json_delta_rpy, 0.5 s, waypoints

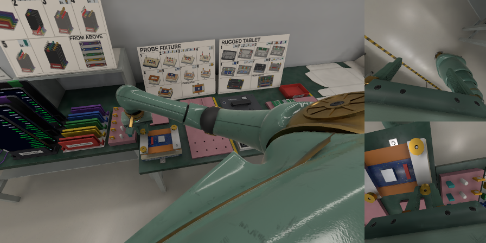R 499 -125 75, 0 0 -100, 43 90 0, 24. L 322 471 199, 0 0 -100, 0 -100 0, 110. Base. Head -38 53. Camera 113 -45 623, 47 -37 -80, -62 -79 0

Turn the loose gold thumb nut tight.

{"right": {"position": {"x": -0.1, "y": -0.5, "z": -0.5}, "rotation": {"roll": 0.0, "pitch": 0.0, "yaw": -69.4}, "grip": 0.00}, "left": {"position": {"x": -0.3, "y": -0.4, "z": 0.2}}, "head": {"pan": 0.1, "tilt": 0.0}}
